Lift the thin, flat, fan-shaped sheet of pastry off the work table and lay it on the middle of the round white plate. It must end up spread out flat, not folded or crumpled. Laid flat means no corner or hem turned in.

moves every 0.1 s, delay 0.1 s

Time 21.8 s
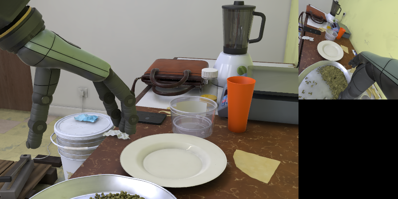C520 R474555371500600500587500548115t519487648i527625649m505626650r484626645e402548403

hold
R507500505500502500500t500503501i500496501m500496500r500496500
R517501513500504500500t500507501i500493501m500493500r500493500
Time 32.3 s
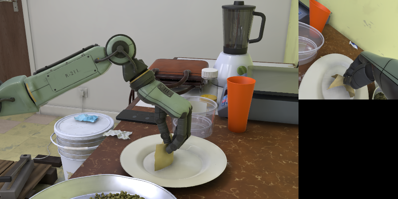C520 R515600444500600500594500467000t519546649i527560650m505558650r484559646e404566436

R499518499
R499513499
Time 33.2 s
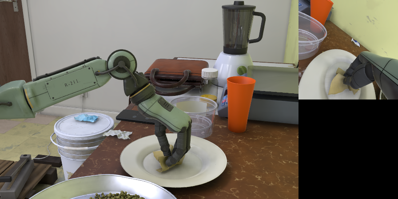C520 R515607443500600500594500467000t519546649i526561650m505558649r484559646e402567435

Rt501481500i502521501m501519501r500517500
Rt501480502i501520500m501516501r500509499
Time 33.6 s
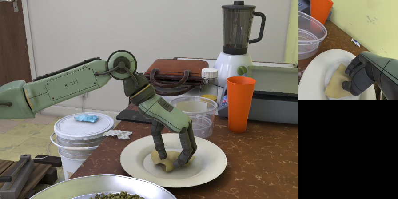C520 R515608443500600500594500467032t519530649i527582651m506581650r484578645e402567435

Ri500499500
hold
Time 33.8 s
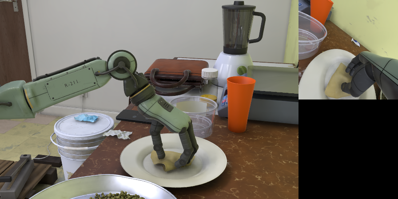C520 R515608443500600500594500467037t520528648i527585650m505584650r484583646e402567435

Rt500499500i500501500m500501500r500502500
R500495500t500496500i500504500m500505500r500505500
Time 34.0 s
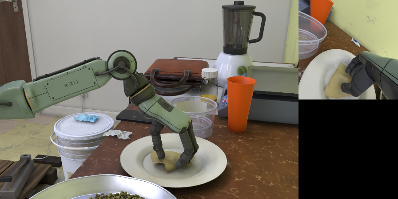C520 R515608443500600500594500467037t520528648i527584650m505584649r484584646e402567435

R500490500t500492500i500508500m500508500r500508500
R500482500t500490500i500510500m500510500r500510500
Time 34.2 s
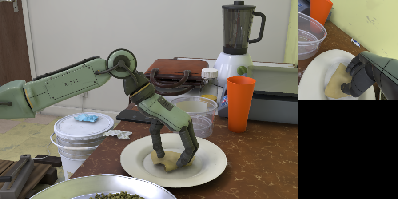C520 R515606443500600500594500467042t519526648i527587650m505587649r484588646e402567435

R500475500t500489500i500511500m500510500r500510500
R500467500t500489500i500510500m500510500r500510500
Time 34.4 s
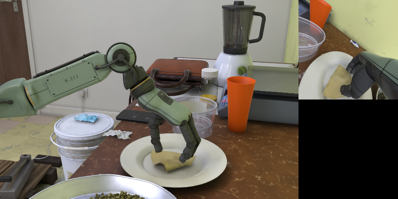C520 R515602443500600500594500467055t519519649i527594650m505594650r484594646e403567436

R500462500t500489500i500510500m500511500r500511500
R500462500t500489500i500510500m500511500r500511500
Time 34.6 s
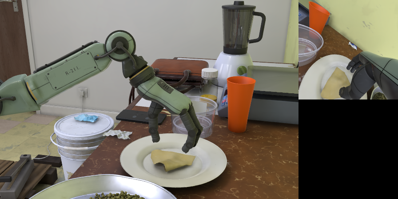C520 R515594443500600500594500467069t519512649i527600650m505600650r484601646e405566436

R500465500t500489500i500511500m500511500r500511500
R500472500t500489500i500511500m500511500r500510500
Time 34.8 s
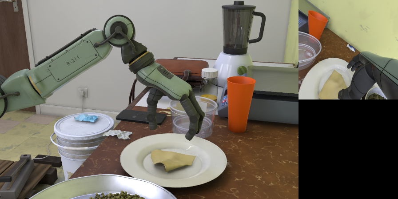C520 R515586443500600500594500467083t519505649i527607650m505608650r484608646e408565436

R501478500t500489500i500510500m500511500r500510500
R500487500t500489499i500510499m500510500r500510500
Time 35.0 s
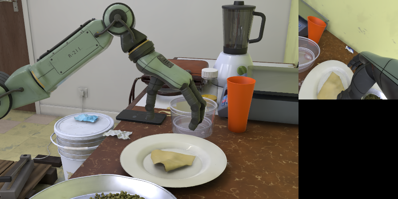C520 R515580443500600500594500467098t519498649i527615650m505615650r484615646e410564437

Rt500491499i500507499m500509500r500509499
R500500500i500505499
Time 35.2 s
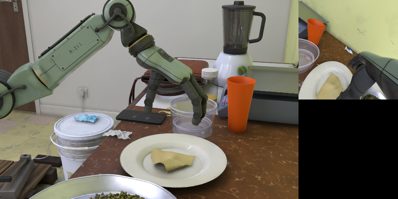C520 R515577443500600500594500467112t519490648i527621650m505622650r484622646e412564437

hold
Ri500499501m500499500r500499500
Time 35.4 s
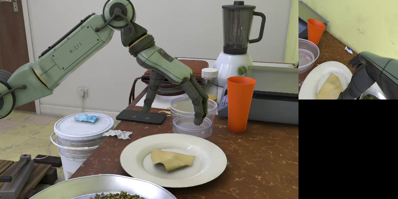C520 R515577443500600500594500467115t519487647i527624649m505625650r484625645e412563437

R500501501500497500500t500504501i500492501m500495500r500495500
R499503502500493500500t500507501i500488501m500492500r500491500
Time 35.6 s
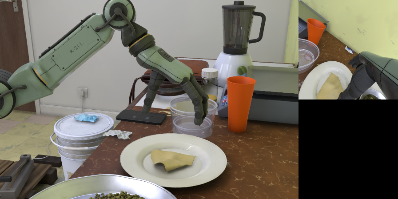C520 R515578443500600500595500467115t519487647i527624649m505625650r484625645e412563437

R499505503500490500500t500510501i500488500m500490500r500490500
R499506502500488500500t500510500i500490500m500490500r500490500
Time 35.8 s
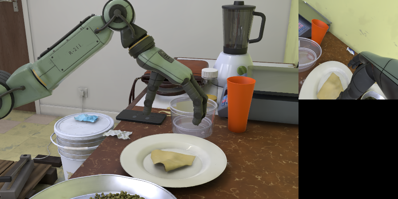C520 R515578444500600500596500474105t519493649i527614650m505619650r484618645e412564437

R499507502500487500500t500510500i500491500m500489500r500490500
R499508502500487500500t500510500i500490500m500489500r500490500
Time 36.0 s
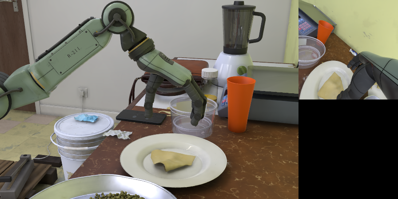C520 R515580444500600500599500483091t519500649i527608650m505612650r484612645e411564436

R499509502500486500500t500510500i500490500m500489500r500489500
R499510502500485500500t500511500i500489500m500490500r500489500
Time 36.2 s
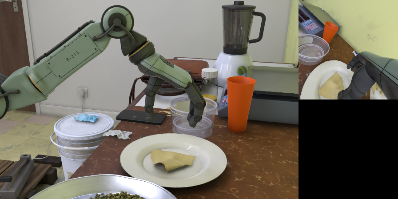C520 R515582445499600500600501494078t519506649i527601650m505605650r484605645e410565435

R500511502501484499500t500511500i500489500m500490500r500489500
R500512502501484499500t500510500i500489500m500490500r500490500
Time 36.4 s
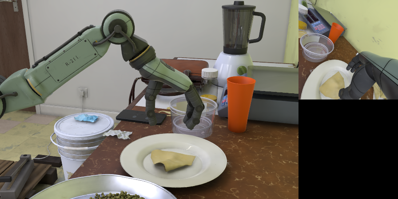C520 R515584446500600499600501506064t519513649i527594650m505598650r484597645e409565434

R499512501500484500500t500510500i500494500m500489500r500490500
R499512501500483500500t500510500i500495500m500495500r500495500
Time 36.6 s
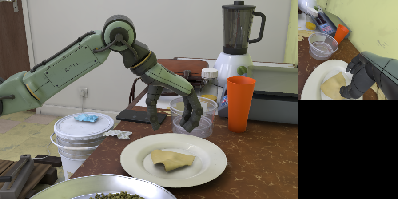C520 R515587446500600500598500519051t519519649i527587650m505591650r484591645e408565433

R500512501501483500500t500508500m500495500r500496500
R500512501501483500500t500503500m500496500r500497500
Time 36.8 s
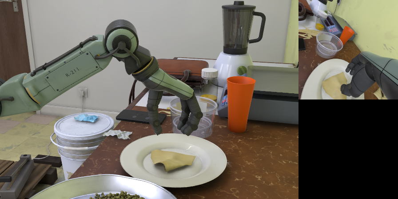C520 R514590446500600500595500532042t519525649i527585650m505587650r484587645e408565432

R500511501500483500500i500498500m500499500
R500510501500483500500t501506499i500496499m500498500
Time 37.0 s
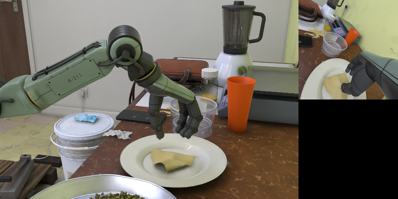C520 R515592447500600500590500544038t519527649i527584650m505584650r484585645e409565431

R500509501500483500500t500501500i500500499m500499500
R499509501500483500500i500502500m500499500
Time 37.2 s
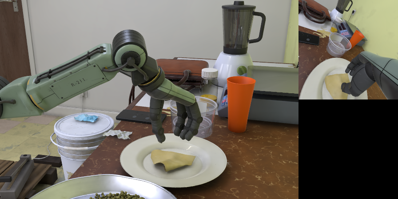C520 R515594447500600500583500556034t520530648i527581650m505584650r484584645e410564430

R499509500500483500500
R500508500501484500500
